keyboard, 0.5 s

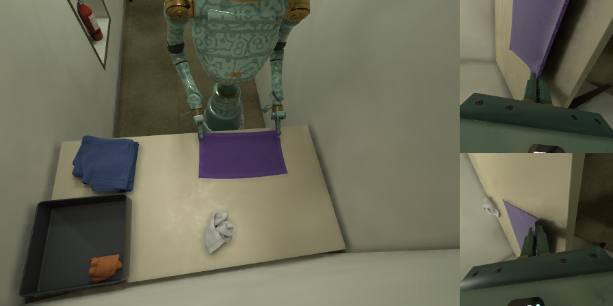R -50 1157 634, 20 60 -78, -15 80 58, 4. L 402 1154 686, 11 54 -84, -7 84 53, 3. Base. Camera 1186, 9 90 42, 100 -10 0

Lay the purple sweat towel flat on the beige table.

R> a1 w1 z8 L> z15
